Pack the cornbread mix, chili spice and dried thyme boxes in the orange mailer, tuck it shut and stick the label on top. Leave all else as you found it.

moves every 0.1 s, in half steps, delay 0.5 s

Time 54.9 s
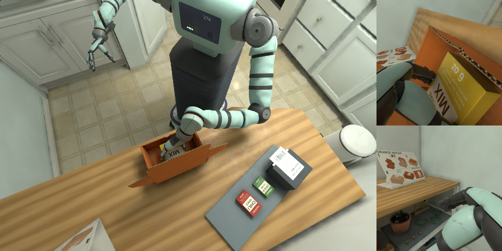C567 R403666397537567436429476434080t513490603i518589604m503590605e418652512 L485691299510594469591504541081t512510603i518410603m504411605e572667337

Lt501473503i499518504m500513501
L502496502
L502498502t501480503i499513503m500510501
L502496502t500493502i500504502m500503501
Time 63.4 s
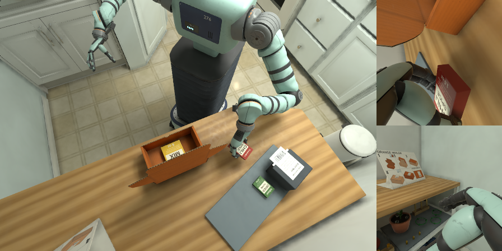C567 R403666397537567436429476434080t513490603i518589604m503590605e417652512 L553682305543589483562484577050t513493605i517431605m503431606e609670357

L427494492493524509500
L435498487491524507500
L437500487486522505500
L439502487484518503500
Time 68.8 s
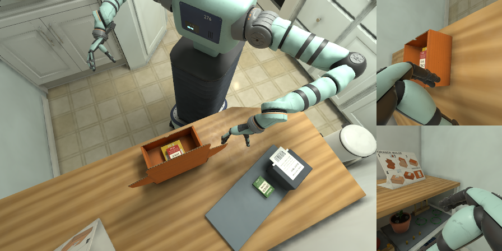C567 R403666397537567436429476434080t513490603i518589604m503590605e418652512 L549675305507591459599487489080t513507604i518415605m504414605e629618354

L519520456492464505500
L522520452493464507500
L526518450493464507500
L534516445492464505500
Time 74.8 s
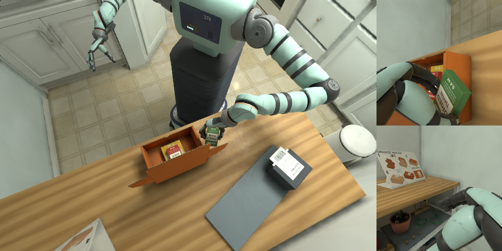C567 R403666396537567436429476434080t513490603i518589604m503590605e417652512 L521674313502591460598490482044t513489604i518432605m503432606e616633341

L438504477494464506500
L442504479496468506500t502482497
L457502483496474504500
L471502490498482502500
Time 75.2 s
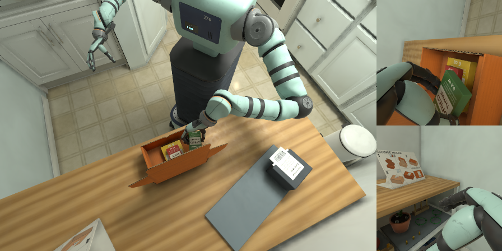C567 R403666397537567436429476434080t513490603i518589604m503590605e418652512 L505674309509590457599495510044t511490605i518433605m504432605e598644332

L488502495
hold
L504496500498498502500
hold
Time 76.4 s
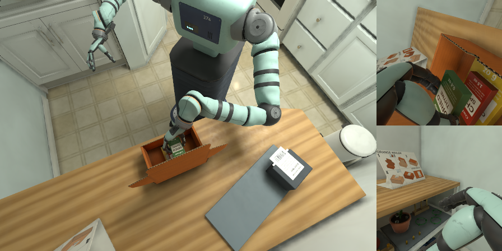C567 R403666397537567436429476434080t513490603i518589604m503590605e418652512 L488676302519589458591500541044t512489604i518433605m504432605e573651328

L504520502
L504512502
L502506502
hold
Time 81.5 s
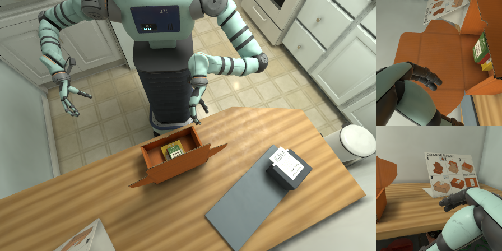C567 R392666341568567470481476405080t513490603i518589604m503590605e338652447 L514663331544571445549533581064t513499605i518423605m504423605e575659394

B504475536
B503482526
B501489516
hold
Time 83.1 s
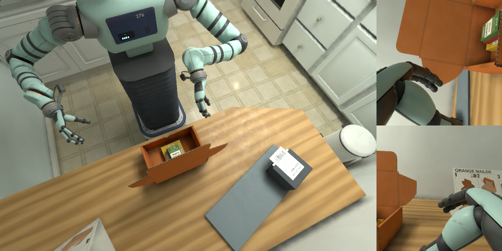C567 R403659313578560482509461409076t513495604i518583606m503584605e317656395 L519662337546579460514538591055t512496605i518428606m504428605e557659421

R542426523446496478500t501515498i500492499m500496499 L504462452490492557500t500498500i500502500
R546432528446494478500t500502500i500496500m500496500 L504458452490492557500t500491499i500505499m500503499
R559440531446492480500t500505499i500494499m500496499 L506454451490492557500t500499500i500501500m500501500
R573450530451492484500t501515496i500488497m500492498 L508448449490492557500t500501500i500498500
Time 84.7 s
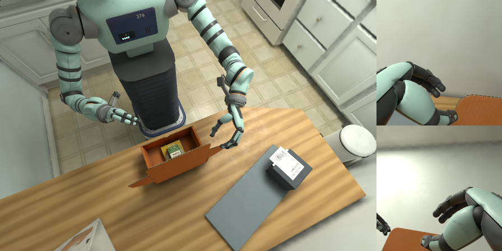C567 R460635310594519472506409459032t513517604i518562605m503562605e364685367 L522629295432545442440511579032t513483604i518438605m504438605e544656400

R525566516552496526500
R520562521552498526500
R516558525550498526500
R514552525544496523500
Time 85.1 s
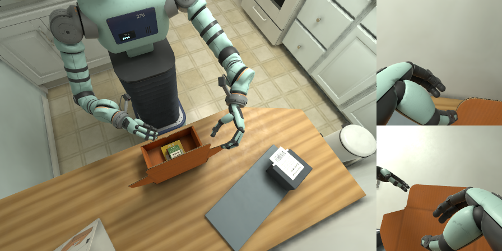C567 R471652308588545489524435428032t513517604i518562605m503562605e376688367 L523629295432544441439512579032t513483604i518438605m504438605e544656400

R510538519533496517500
R505524514523498512500
R501510508513500507500
hold
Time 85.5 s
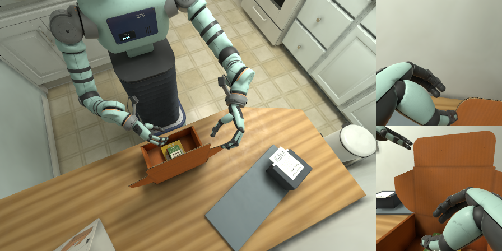C567 R476666312580559509534469411032t513517604i518562605m503562605e383688366 L523629295432544441439512579032t513483604i518438605m504438605e544656400

R498498502
hold
hold
hold
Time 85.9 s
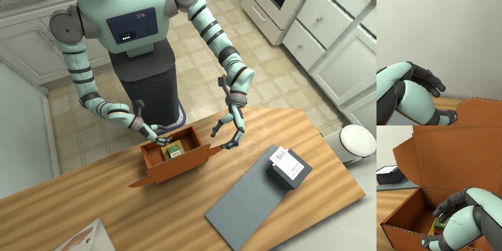C567 R478677316571564529538499407032t513517604i518562605m503562605e385686363 L523629295432544441439512579032t513483604i518438605m504438605e544656400

R498496502
R498494502 L496496502
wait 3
R506510506t500506500i500496500m500495500 L484502495t500495500i500504500m500505500
R513524509 L469506488
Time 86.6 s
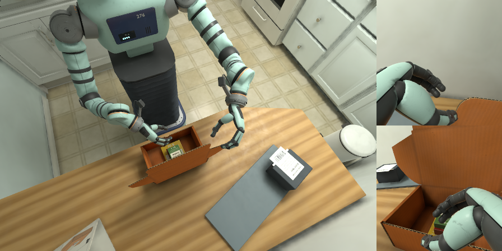C567 R478677317571564529538500407032t513517604i518562605m503562605e385686363 L523629295432544441439512579032t513483604i518438605m504438605e544656400

R513530509i500496500m500495500 L465508487i500504500m500505500
R513530507500500498500t500504500i500496500m500495500 L465508487t500496500i500504500m500505500
R511522507t500504500i500496500m500495500 L471506490i500504500m500505500
R509516507t500504500i500496500m500495500 L479504494t500496500i500504500m500505500
Rt500504500i500495500m500495500 L488500499t500496500i500504500m500505500
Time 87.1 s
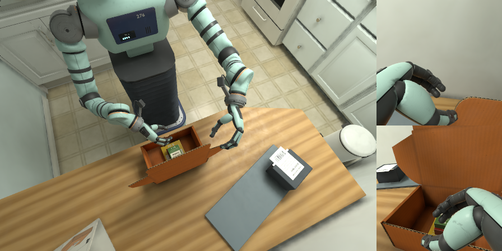C567 R478677317571564529538500407032t513517604i518561605m503561605e386686363 L522629294432544441439512579032t513483604i518438605m504438605e543656399

R500500502t500504500i500495500m500495500 Lt500496500i500504500m500505500
Rt500504500i500495500m500495500 Lt500496500i500504500m500505500
Rt500504500i500495500m500495500 Lt500496500i500504500m500505500
Rt500504500i500495500m500495500 Lt500496500i500505500m500505500
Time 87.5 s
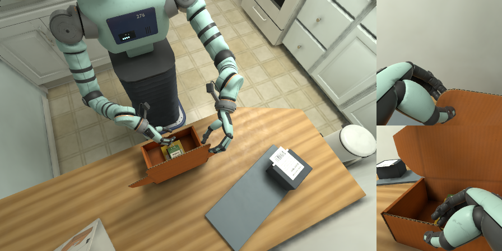C567 R482684318571564529538500407019t513524604i518556605m503555605e387688367 L515632291432544441440512579020t513478604i518444605m504445605e539658396

Rt500505500i500495500m500499500 Lt500496500i500505500m500505500
Rt500505500i500495500 Lt500496500i500505500
Rt500506498i500496498m500496498 Lt500501500i500505500m500501499
Rt502517492i499488494m501491496 Lt501488496i499506497m500505497
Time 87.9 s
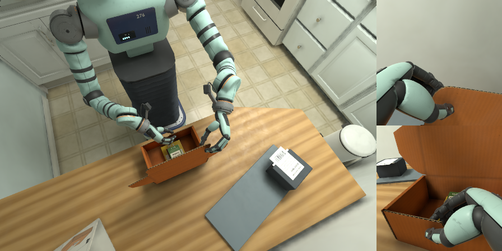C567 R483686319571564529538500407007t513529605i518550605m503548605e387689367 L513632290432544441440512579009t513473604i518449605m504452605e538658396

Rt504528484i498481489m501487493 Lt502476489i499513493m500509495
Rt504530482i498480489 Lt504468482i498517489m501512493
Rt504530483m500488494 Lt504470483i497517490
Li495517490m502513493
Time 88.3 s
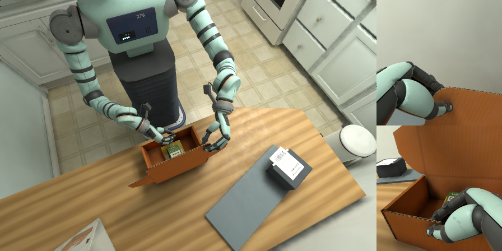C567 R483686319571564529538500407001t513532605i518545606m503546606e387689367 L513632290432544441440512579001t513469605i518455605m504456606e538658396

Rm500488493 Lt504471484i497518490
Rm497488493 L498498504494494496500
L495498508481486491500
L491498513473482488500
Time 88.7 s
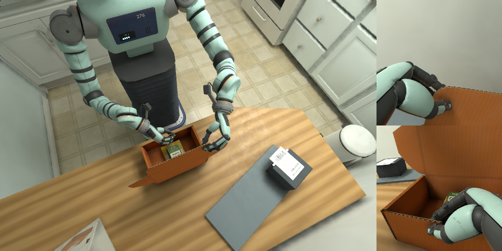C567 R483686319571564529538500407000t513534604i518543605m503544605e387689367 L513632290432544441440512579000t513467604i521457604m502457605e538658396

L491500515469482488500
L491502513469484490500
L491504513467486489500
R500496502 L489508515467490487500
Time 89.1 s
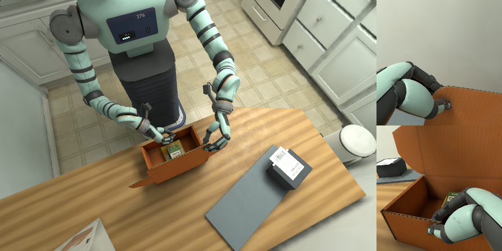C567 R483686319571564529538500407000t513534604i517543605m504544605e387689367 L513632290433544441439513578000t513466604i518457604m504457606e538659396

L489512515465496487500
L491514515465498485500i498521489m500513492
L491518513465498485500
L493520511465498485500
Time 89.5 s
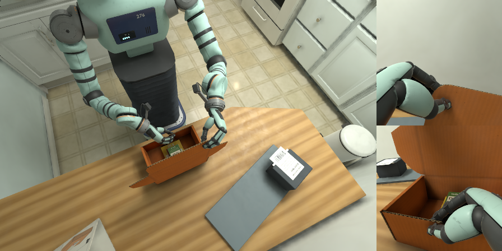C567 R483686319571564529538500407000t513534604i517543605m505544605e387689367 L512633293446534423431534564000t513466604i518456605m504457606e531670401

L493520509465498485500
L495520508467500485500t502473485m501514491
L495520508469502482500
L495520508470506480500
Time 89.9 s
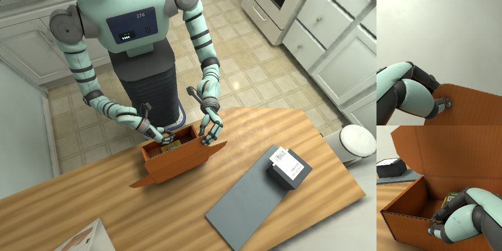C567 R483686319571564529538500407000t513534604i517543605m505544605e387689367 L511633296451520415433554552000t514466603i518455605m504457606e526678407

Rt506530483 L495520508474508476500
L496520506476508474500
L498520506478510474500t503474486m503516490
L498518504480508472500
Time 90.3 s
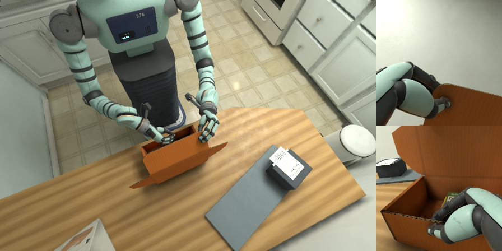C567 R482686319571564529538500407000t513534604i517543605m505544605e387689367 L509636298452503412441573535000t514465603i518455605m504456606e520683411

L498518504480506470500
L498518504478504470500
L498518502478504470500
L498518500480504470500
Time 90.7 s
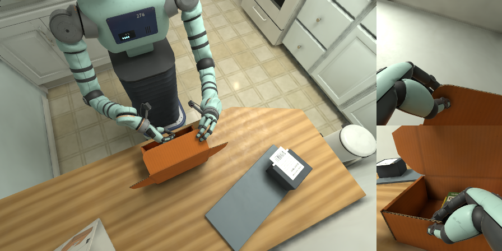C567 R482686319571564529538500407000t513534604i517543605m505544605e387689367 L508639301447493415456588520000t513465603i518455605m502456606e522682411

L500518500480502470500
L500518500480500470500
L500516498480498470500
L500514496480496470500
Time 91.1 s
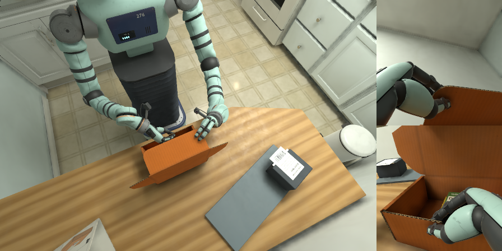C567 R482686319571564529538500407000t513534604i517543605m505544605e387689367 L508643302441491420480598504000t513465603i518456605m502456606e526679408

L500514496480496470500
L500514496480496470500
L502512494478494470500
L502512494484494475500
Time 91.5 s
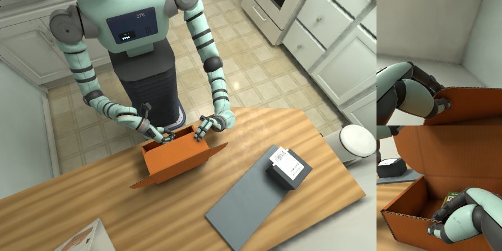C567 R483686319571564529538500407000t513534604i517543605m505544605e387689367 L508646302437491422499599489000t513466604i518457605m502457605e529673403

L502514494t503471484i498518490m502514492
L502510496500498496500
hold
L498498502504500500500
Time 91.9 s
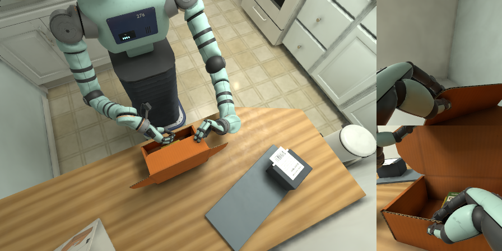C567 R483686319571564529538500407000t513534604i517543605m505544605e387689367 L508650302438492422524593471000t513467604i518457605m502457605e531667398

L496490506508500503500
L494486506512500505500
L496488506517500507500
L496488504517500509500
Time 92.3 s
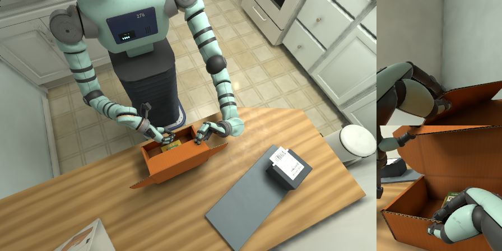C567 R483686319571564529538500407000t513534604i517543605m505544605e387689367 L508652300439492421535587465000t513467604i518458604m503457605e531663395

L496488504519498509500
L496488504519498509500
L498490504519500509500
L498490502519500511500
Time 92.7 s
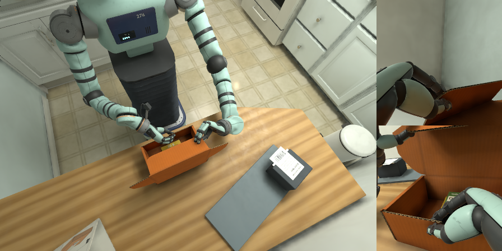C567 R483686319571564529538500407000t513534604i517543605m505544605e387689367 L508651301439495421533589469000t513467604i518458604m504458605e532666398

L498488502519500511500
L498488502519500509500
L498488502519500509500e503506510
L498488502519498509500
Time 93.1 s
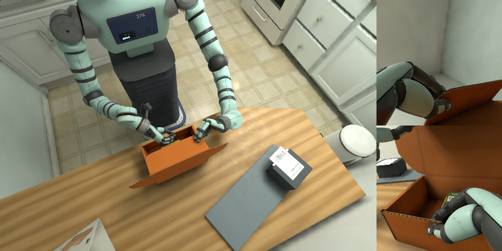C567 R483686319571564529538500407000t513534604i517543605m505544605e387689367 L508649302439501420528594480000t513467604i518458604m504458605e534669402

L498488502519498509500
L498490502519500509500
L498490500519500509500
Rt506530482i499482490 L498488500519500511500
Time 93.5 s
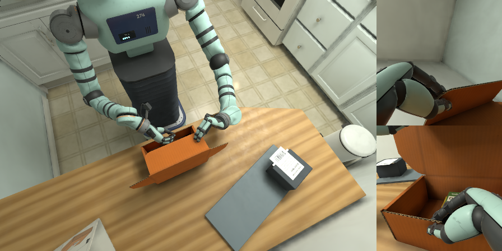C567 R483686319571564529538500407000t513534604i517543605m505544605e387689367 L508647302439509421520598495000t513467604i518458604m504458605e536670406

L498490500519500511500t504470483i498517491m501513492
L500490500519498509500
L500488498519498509500
L500488498519500509500
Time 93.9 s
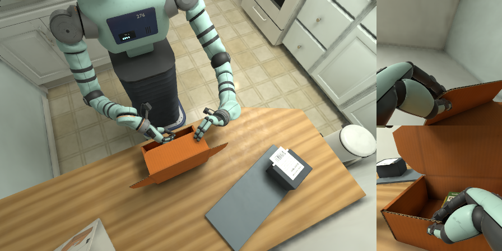C567 R483686319571564529538500407000t513534604i517543605m505544605e387689367 L508645302438516423514599509000t513467604i518458604m504458605e538671408

L500490500519500509500
L498492500515500507500
hold
hold
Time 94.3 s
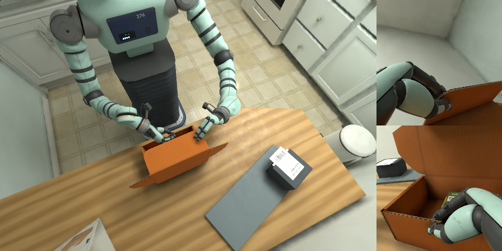C567 R483686319571564529538500407000t513534604i517543605m505544605e387689367 L508644302437522425506597523000t513467604i518458604m503457605e542669410

L498498500
hold
Rt503516493i500490496m499493497 Lt501483493i499508496m501507496
R498494500t500499500i500499500m500499500 L500498502t499500500i500501500m500501500
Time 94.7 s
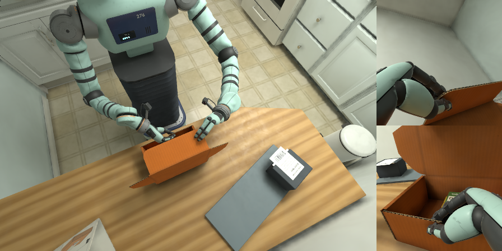C567 R483686319571564529538500407000t513534604i517543605m505544605e387689367 L508642302436527428501594535000t513467604i518458604m503457605e546665411

R496492500i499501500m500501500 L502498504t500501500i500499500m500499500
R496488500t500499500i499502500m501502500 L506498506t500501500i500499500m500498500
R490476499t500499499i500502499m501502499 L519496511508498503500t500501499i500498499m500498499
R482462495t501498499i500503499m501502499 L537496517519494511500t500502499i500498499m500498499
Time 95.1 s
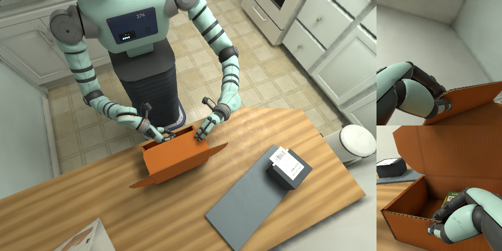C567 R483686319571564529538500407000t513534604i517543605m505544605e387689367 L508642302436527428500594535000t513467604i518458604m503457605e546665411

R471452484t500492500i500508500m500509500e490486477 L550498522531492516500t500508500i500490500m500490500
R457450467t500487501i500514501m499513500e482482469 L558504517542490521500t500512501i500485501m500484500
R446456452500500498500t499488501i500513501m499513500 L559508511546488522500t500511500i500486501
R439466441502502498500m499508500 L557510508548488522500
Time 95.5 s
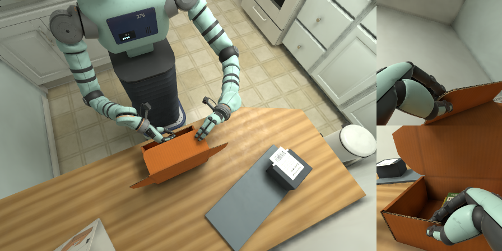C567 R482685318571564529538500407001t513531604i517545605m505546606e387689367 L508642302436527429500594535002t513470605i518456605m503455606e547665411

R434472433502502496500m499503500 L553512506550488522500t500503500m500498500
R434472431502502496500 L552514504550488524500
R434472431 L550516500550488524500
R434472433500502496500e478472474 L544520497550488522500
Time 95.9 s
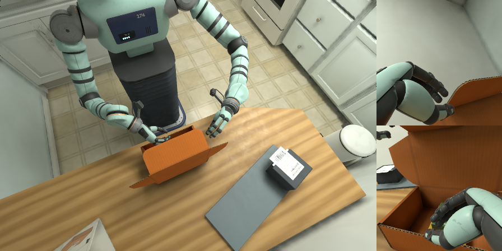C567 R476675314571564529538500407017t513524604i517553605m505554605e384686362 L519643306436536432488582555018t513477604i518447605m503446605e557656418

R434472433e484472477 L537526491548488520500
R434472431502502498500e486468473 L527530486546488520500
R440472429502504496500 L517528485539490517500
R452472424500504496500 L511520489529492510500
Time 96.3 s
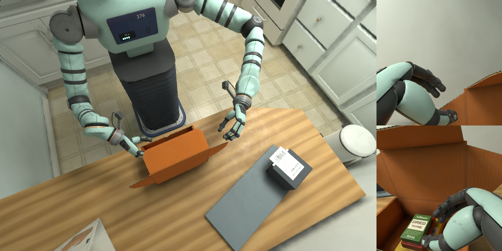C567 R462669300573562529537500407032t512517605i517562605m504562605e376679354 L531647307434548442469553579032t513483604i518438605m503438605e567634422

R472472422500504496500 L504510496516496505500
R500476424502504496500 L500504500
R517482436
R521486458500502498500
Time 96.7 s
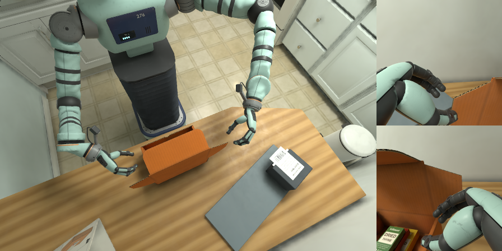C567 R448663284575560529536500407032t512517605i517562605m504561605e371672348 L540653305429553454455515588032t513483605i518438605m503438605e565612415

R514492477
R505496492 L498496504
hold
hold
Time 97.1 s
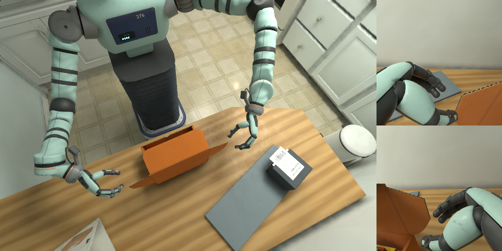C567 R442658266578556528534500406032t512517605i517562605m504561605e374662339 L541656303427555459451500587032t513483605i518438605m503438605e561606410

hold
R515496509t500506500i500494500m500495500 L484498497502498500500t500494500i500505500m500505500
R531496516 L469498490e486492477
R536498519t500506500i500494500m500495500 L463496489t500494500i500505500m500505500e484490477
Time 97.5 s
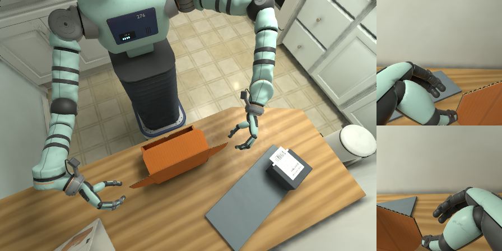C567 R445657260578556528534500406032t512517605i517562605m504561605e380657335 L542657303427556460451500587032t513483605i518438605m503438605e561606410

R534498519t500505500i500494500m500495500 L463498489500498500500t500495500i500505500m500505500e486496481
R527496516t500504500i500494500m500495500 L471496492t500496500i500505500m500505500e489498483
R521496512t500505500i500494500m500495500 L480498496t500496500i500505500m500505500
R511496507t500505500i500494500m500495500 L488496497t500495500i500505500m500505500
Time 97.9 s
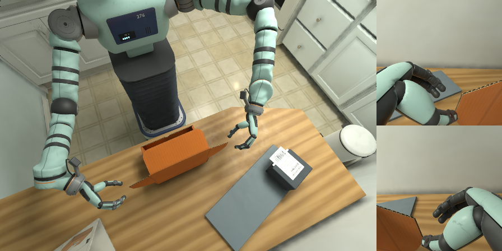C567 R446657260578556528533500406030t512518605i517560606m504560605e380657336 L540657303428556460451500587030t513482605i518439605m503440605e561605409

Rt500505500i500494500m500495500 L496496500t500495500i500505500m500505500
Rt500505500i500493500m500494500 Lt500495500i500505500m500505500
Rt500505500m500494500 Lt500495500i500505500m500505500
Rt500505500m500494500 Lt500495500i500506500m500505500
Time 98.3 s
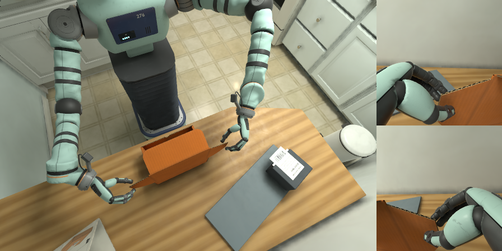C567 R454657263578556527533500406015t513525605i517552606m504554605e383659337 L533657300428556459450499587016t513475605i518446605m503446605e558604406

Rt500504499i500496499m500499499 Lt500498500i500504500m500501500
Rt501512495i499491496m500497497 Lt501492497i499504497m500502498
Rt502518492i499487494m500495496 Lt502485494i499508496m501504497
Rt502519491i499487494 Lt502481491i499510494m501506496
